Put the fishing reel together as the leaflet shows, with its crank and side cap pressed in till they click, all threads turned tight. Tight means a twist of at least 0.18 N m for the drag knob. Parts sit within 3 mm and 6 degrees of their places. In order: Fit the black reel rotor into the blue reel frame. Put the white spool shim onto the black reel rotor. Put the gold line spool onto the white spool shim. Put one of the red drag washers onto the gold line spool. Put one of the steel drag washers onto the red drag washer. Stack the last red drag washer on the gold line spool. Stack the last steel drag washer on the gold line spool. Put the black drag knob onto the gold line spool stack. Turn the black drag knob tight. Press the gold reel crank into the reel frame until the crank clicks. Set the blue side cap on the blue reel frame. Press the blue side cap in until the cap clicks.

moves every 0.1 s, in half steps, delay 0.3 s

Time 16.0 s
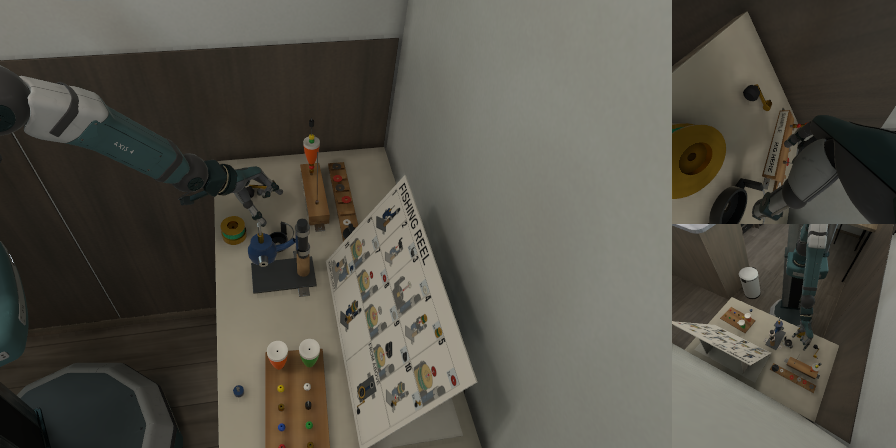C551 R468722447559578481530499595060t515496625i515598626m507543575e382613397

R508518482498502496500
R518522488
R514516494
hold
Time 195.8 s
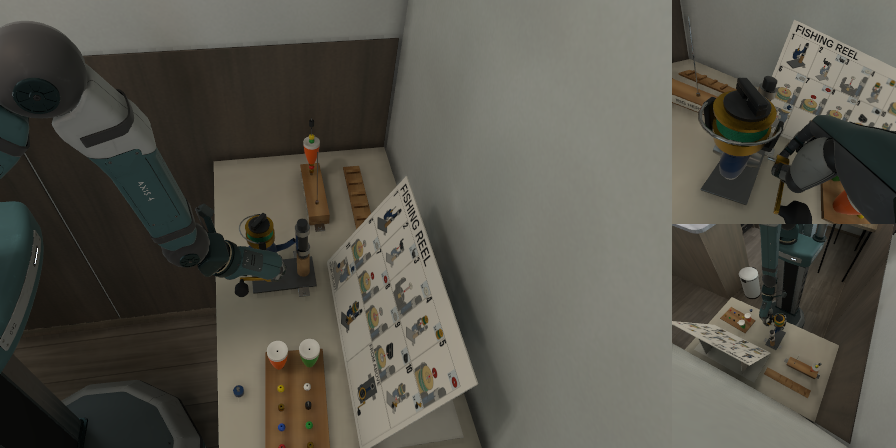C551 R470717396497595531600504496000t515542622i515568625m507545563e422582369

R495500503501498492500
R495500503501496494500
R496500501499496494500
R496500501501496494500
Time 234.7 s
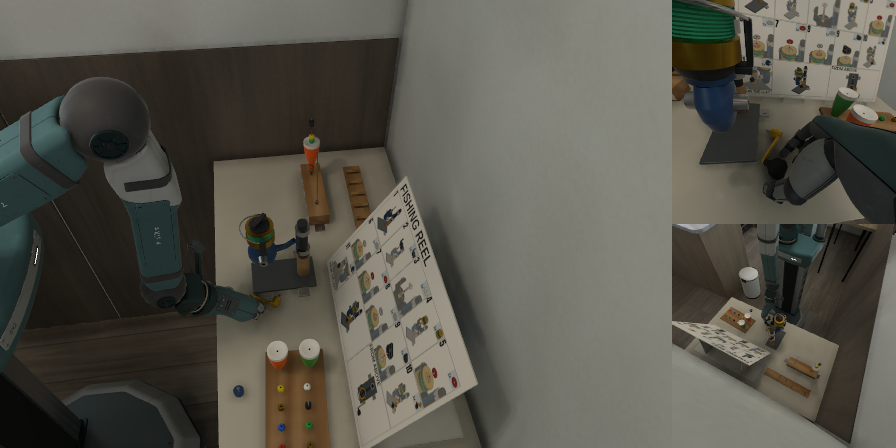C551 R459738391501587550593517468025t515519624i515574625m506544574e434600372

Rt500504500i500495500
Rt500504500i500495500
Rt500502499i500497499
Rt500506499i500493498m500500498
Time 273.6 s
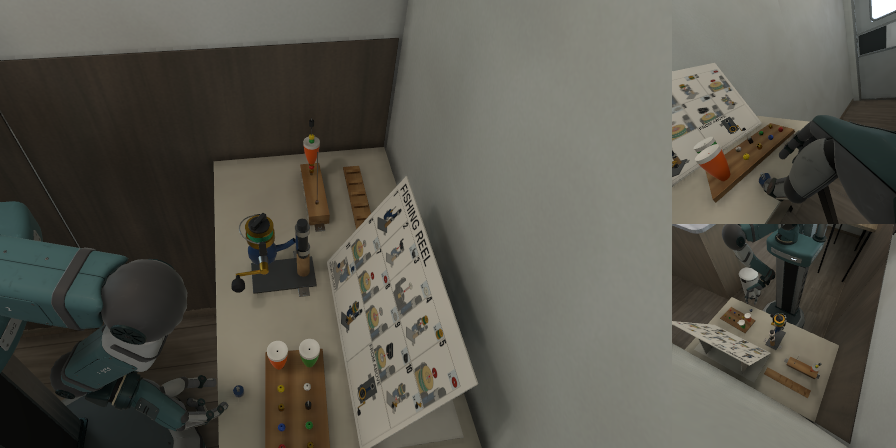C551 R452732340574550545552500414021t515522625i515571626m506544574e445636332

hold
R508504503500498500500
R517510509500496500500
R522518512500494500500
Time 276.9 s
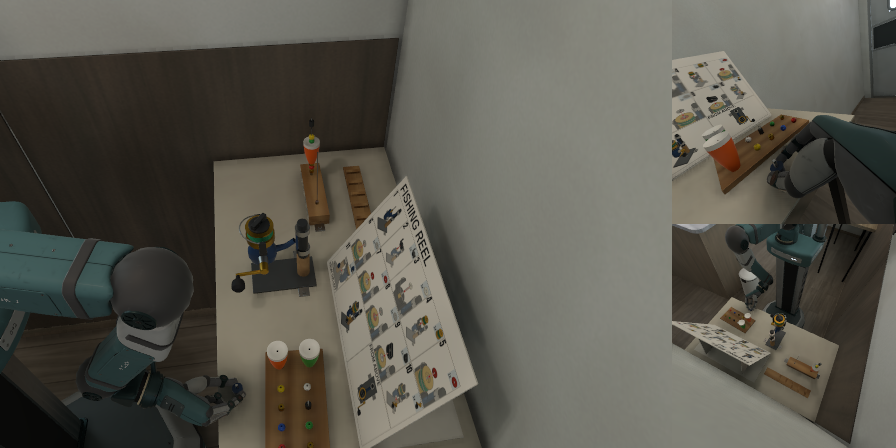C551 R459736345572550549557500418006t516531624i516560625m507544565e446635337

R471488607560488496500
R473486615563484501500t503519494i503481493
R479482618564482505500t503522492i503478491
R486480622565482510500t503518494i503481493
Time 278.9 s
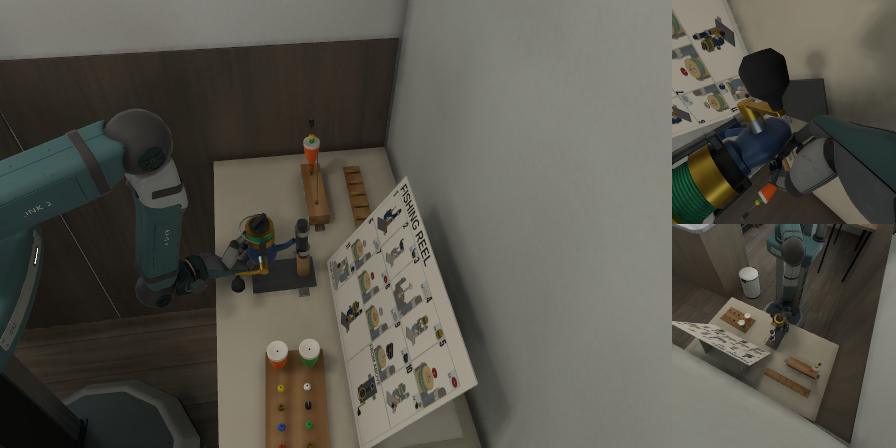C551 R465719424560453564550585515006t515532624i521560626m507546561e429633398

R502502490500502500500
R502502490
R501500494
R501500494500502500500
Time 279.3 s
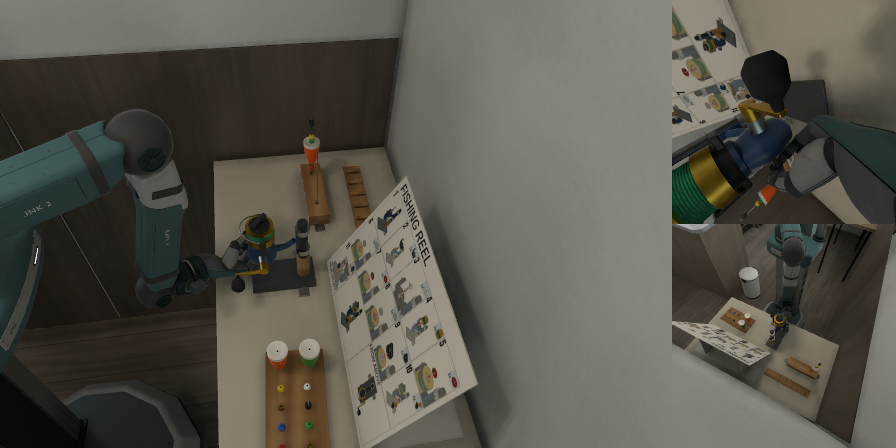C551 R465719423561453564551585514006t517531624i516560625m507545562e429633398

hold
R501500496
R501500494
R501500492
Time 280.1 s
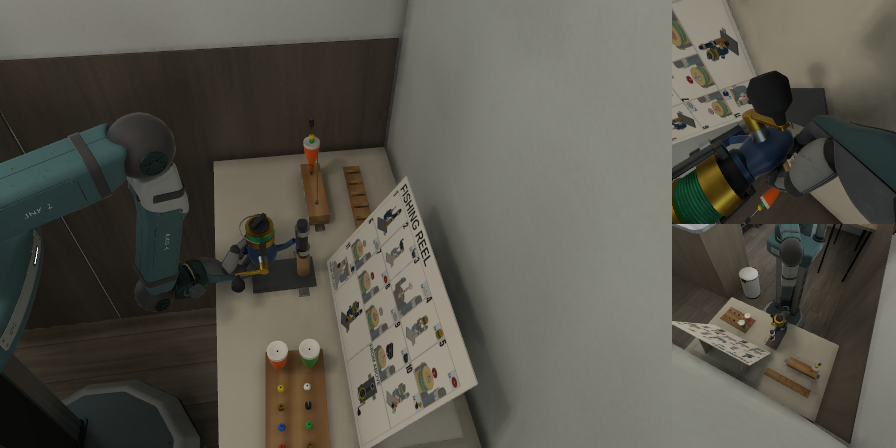C551 R465720421562453563551585513006t517531624i516560625m507545562e430633397

Ri503481493
R498500498t504522492i504477491
Rt504526490i504474488m500500501
Rt503521492i504479491
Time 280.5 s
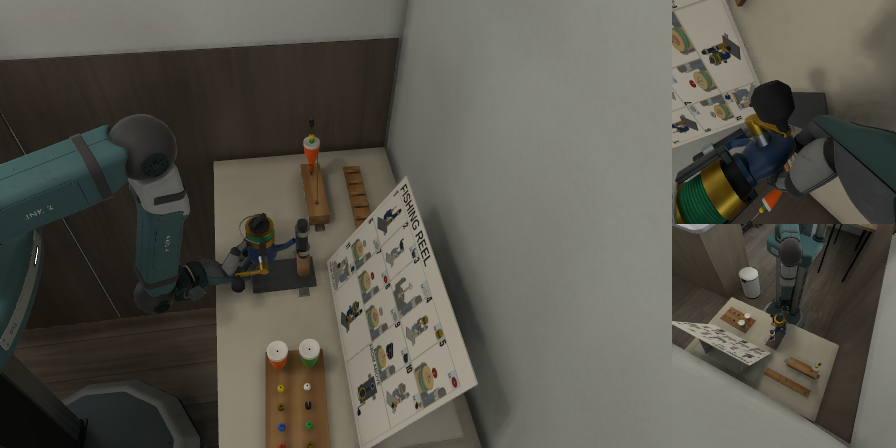C551 R466720419563453563551585513006t515531624i516560625m507545562e431633396

Rt501507498i500493498m500501500
Rt500499500i499501500m500500499
R500502498t500497500i499503500
Rt501495500i500505500
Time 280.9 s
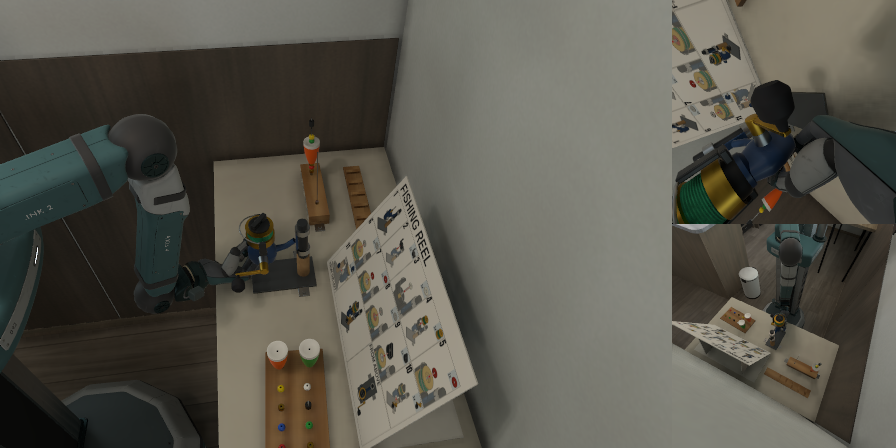C551 R466720419563453562551585513006t515532624i516560625m507545563e431633396

Rt501490500i500511499m500500504
Rt501493500i500509500m500497506
R499500504t500497500i500505500m500499509
R496502509500498500500m500499507
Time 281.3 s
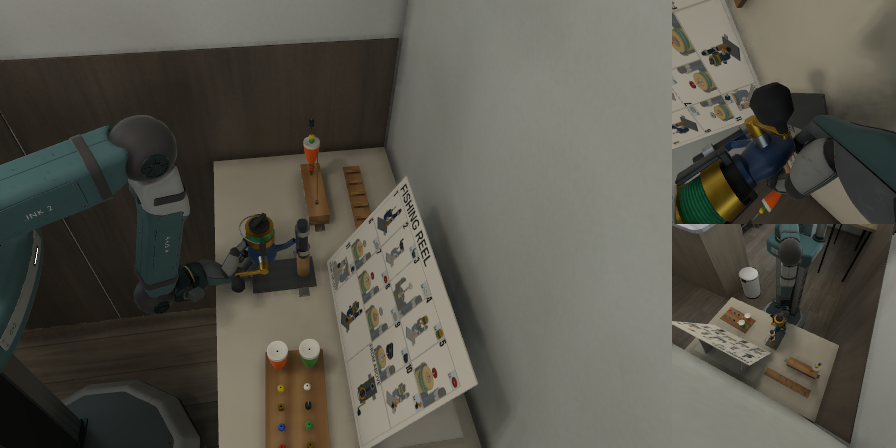C551 R466720419563453562551585513011t514528624i515563626m507545562e431633396

R493504515500496500500m500501506
R491504519500496500500
R488504520500494500500
R489502518
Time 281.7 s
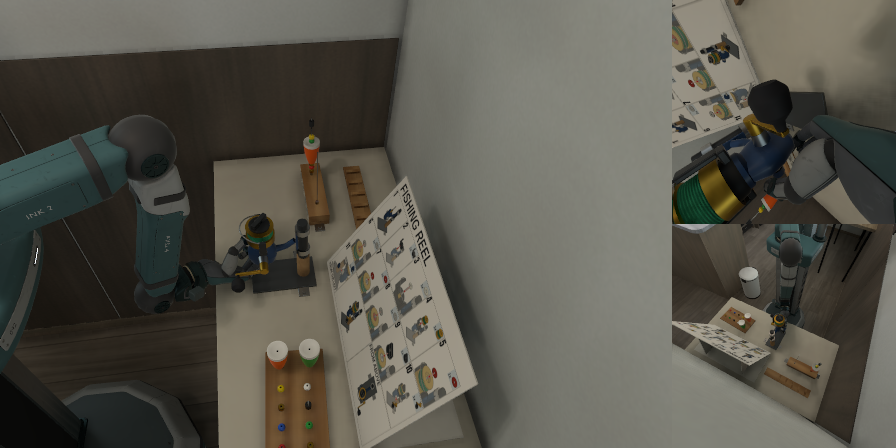C551 R466720420562453563551585513021t515522624i515572625m507543570e430634396

R492494513502496502500
R495484505506498503500
R496474497508500503500
R497470493505502505500
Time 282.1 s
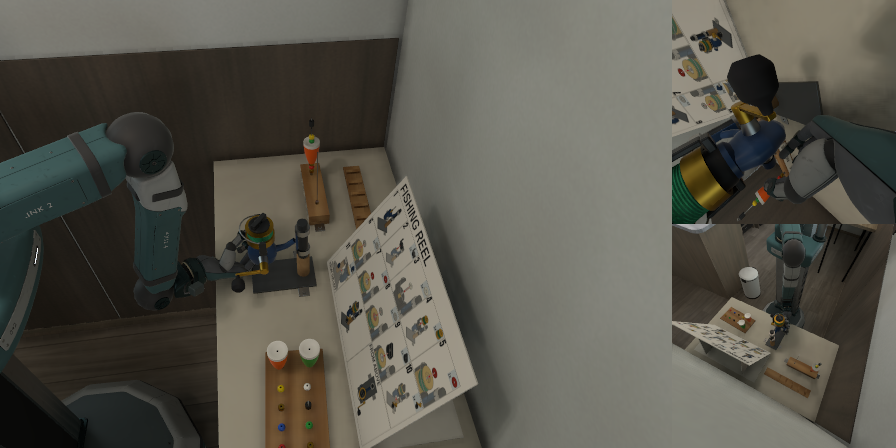C551 R463721423560453565550585515021t515522624i515572625m507544574e429634399

R499480494
R500494498502500500500
R500500500
hold
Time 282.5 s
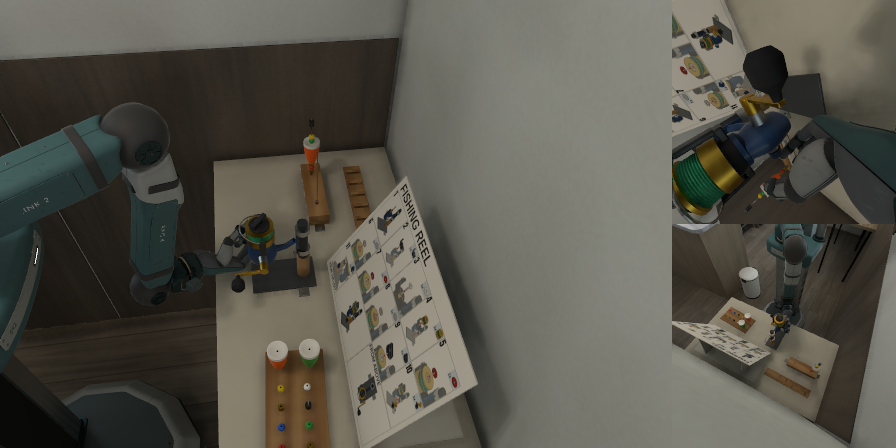C551 R462716424561453563548586518021t515522624i515572625m507544574e428629399

Rt500505500i500495500
R501500496
R503502494500502500500t500501500i500499500
R502502488t501509498i501490498m500500499
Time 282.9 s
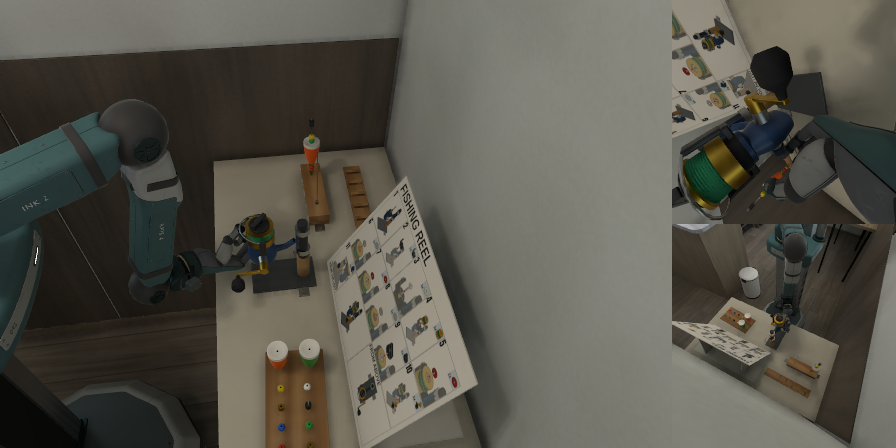C551 R462715424562452563547586519021t515522624i515572625m507544574e428629399

R503500484500502500500t500499500i500498500m499500501
R503500482500504500500t500509498i501489497m500500499
R502500478500504500500t501516496i503480494m500500497
R503498474500504500500t500498501i501497500m500500501
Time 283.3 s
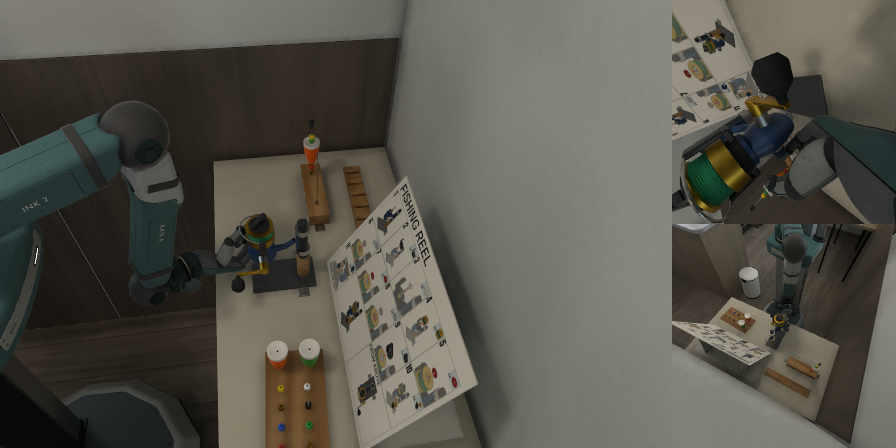C551 R463716422562452562548586519014t515527624i515568625m507544574e428629398

R503498472498504500500i501498500
R503498472498504500500
R504500478i502493499
R504502491496500499500i503489498
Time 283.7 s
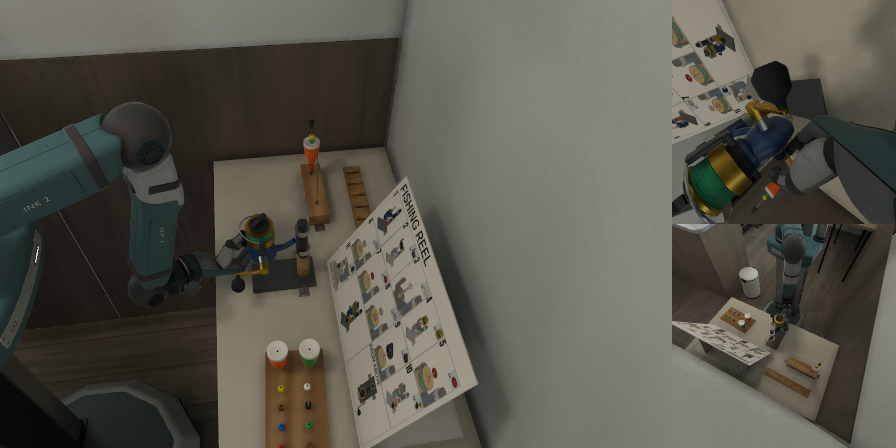C551 R463716421563452561548586519003t516538622i514569626m507544572e429629398

R502500500496498499500i503487498
R500500510i503488498
R499498516498496500500i503488498
R500498512i502491498
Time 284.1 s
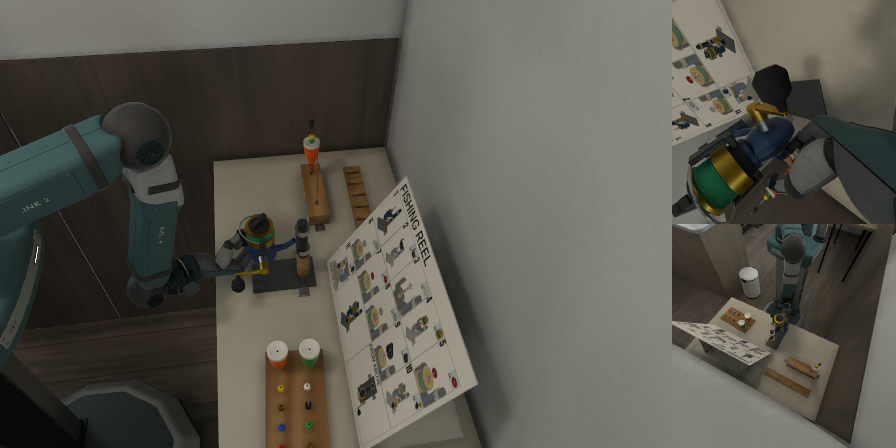C551 R463716421563452561547586519015t515528624i514573626m506544574e429629398

R499498506
Ri500498499
Ri499501500
Ri499505501
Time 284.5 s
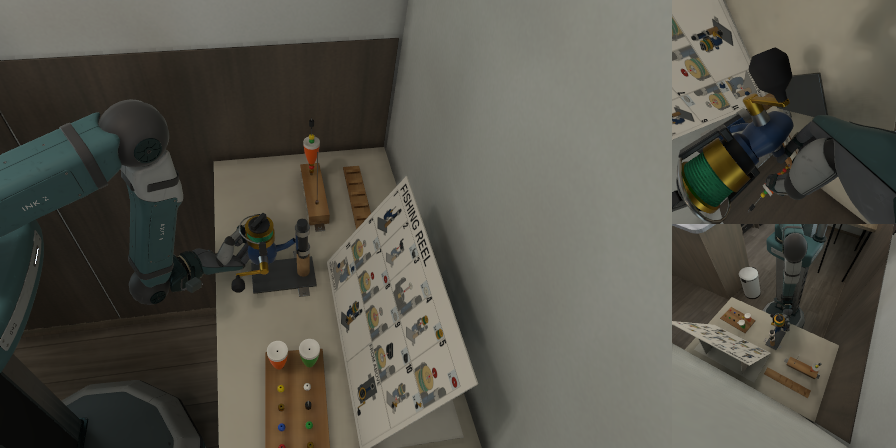C551 R463716424562452562547586519010t515527625i517561624m506544574e428629399

Ri499506502
R501502506500498498500t500488500i499516501
R498502520500496498500t500477500i499526501
R490498521500494500500
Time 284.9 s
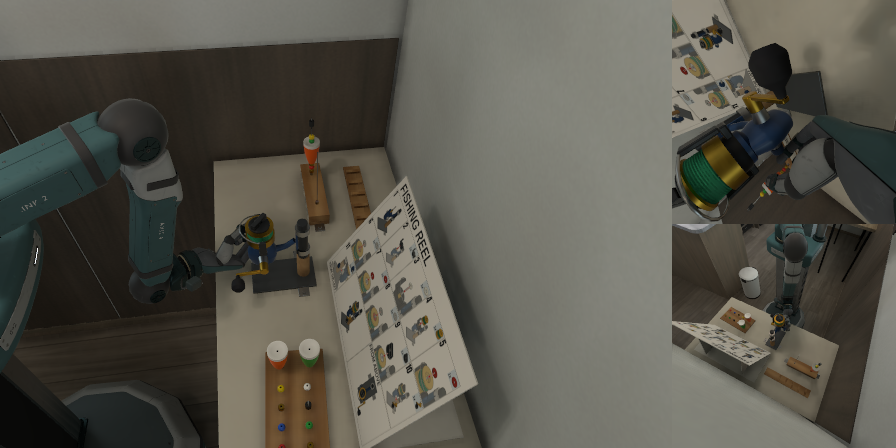C551 R462715424562453563547586519010t515528625i516561624m506544575e428629399

R482490507500496502500
R469474482497498504500
R451458455495500505500
R447448436491504506500
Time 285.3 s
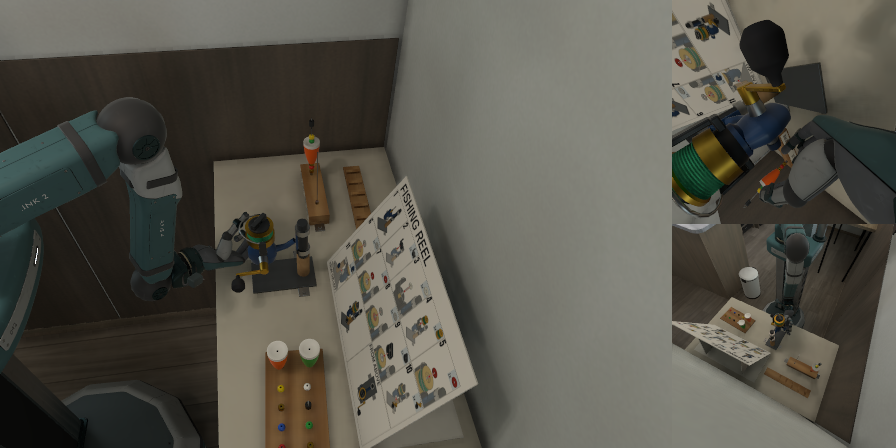C551 R461716427560452564547586520041t515509625i515586626m506544575e427629401

R453444423485506503500
R478446419478510500500
R510452421474514497500
R542454422473518491500
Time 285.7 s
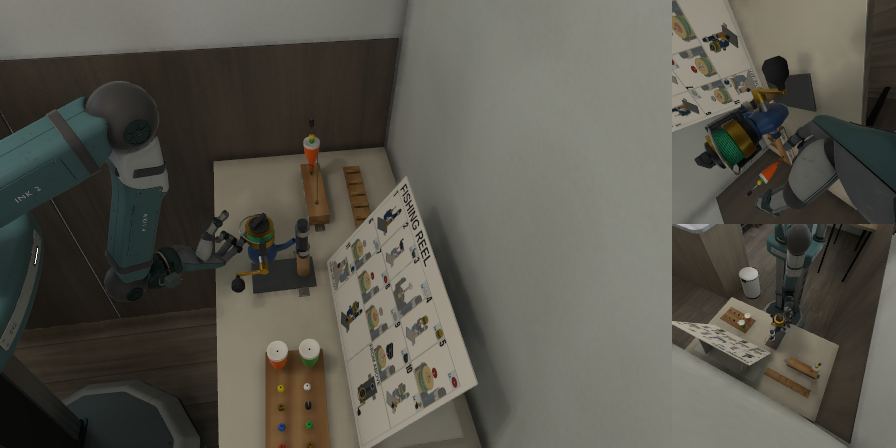C551 R452708419562458566543589516047t515504624i515589626m506544575e426620400

R572456426472520487500
R588460430472520485500
R589464437476518486500
R576470449482516489500
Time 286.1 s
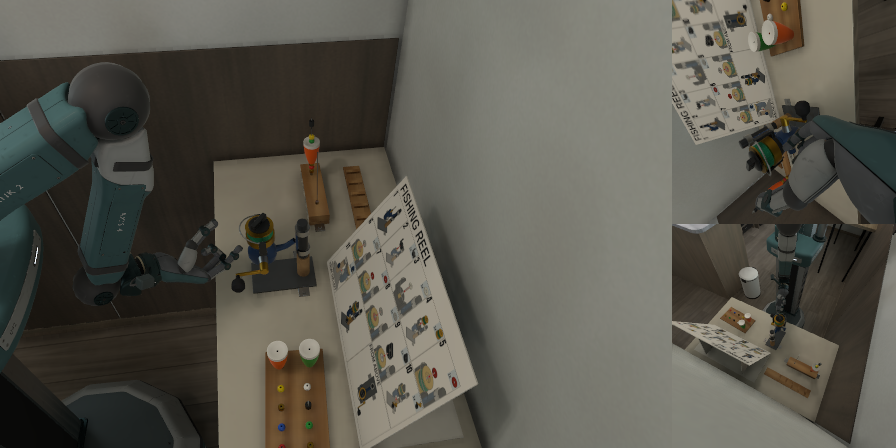C551 R454697402568469566546589495047t515504624i515589626m506544575e429605387

R555478463489510492500
R532486477495506495500
R514494490
hold
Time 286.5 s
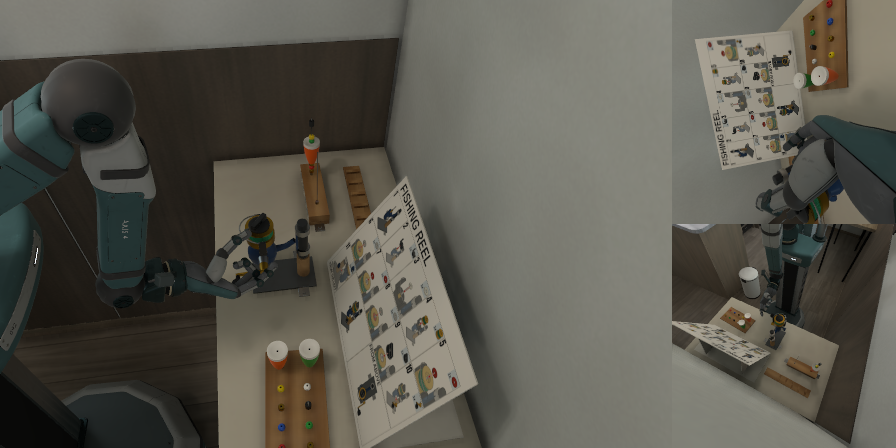C551 R472690389573473562552581473047t515504625i515589626m506544575e430594372

hold
hold
hold
hold
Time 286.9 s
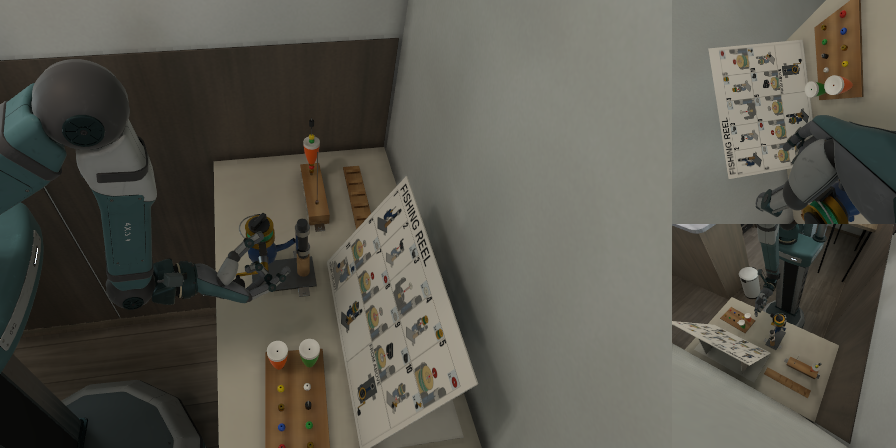C551 R476688386574473561553579470047t515504625i515589626m506544575e430593369

hold
hold
hold
hold
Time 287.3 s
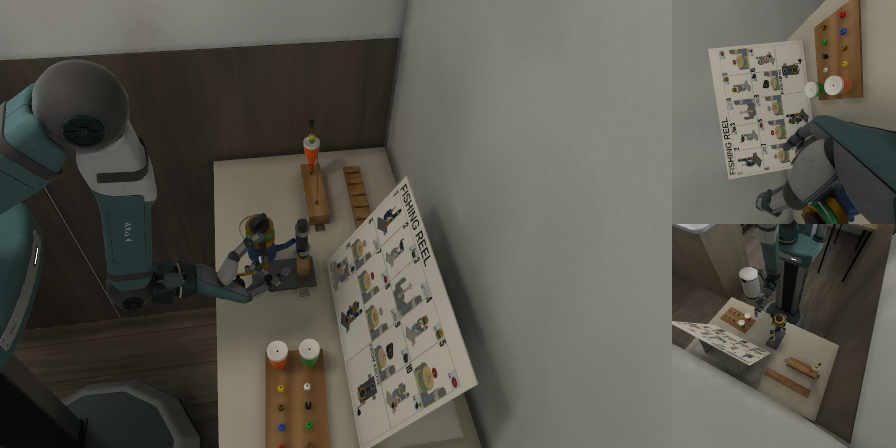C551 R476688386575473561553579470047t515504625i515589626m506544575e430593369

hold
hold
hold
hold
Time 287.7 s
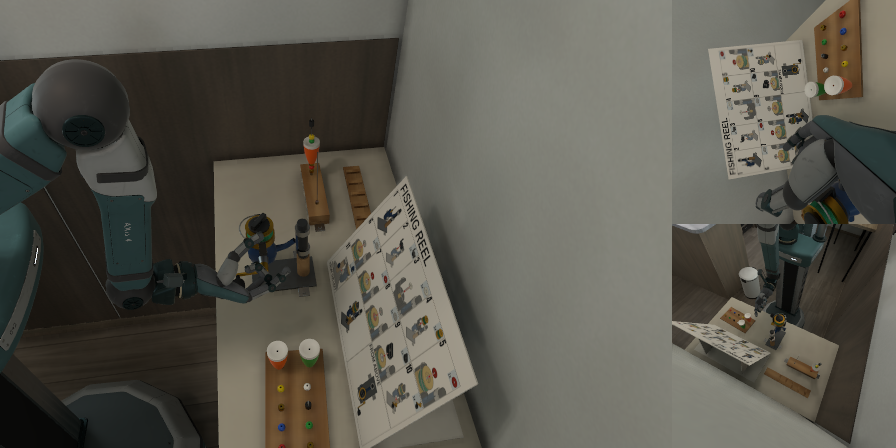C551 R476688386575473561553579470047t515504625i515589626m506544575e430593369

done
